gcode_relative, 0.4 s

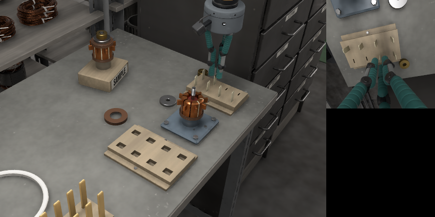R 577 -69 60, -2 0 -100, 91 42 -2, 12. Camera 247 849 689, 37 -69 -62, -86 -50 4

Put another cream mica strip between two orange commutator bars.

G91 G1 X0.1 Y0.1 Z-1.2 A0.0 B0.0 C0.0 S0.0
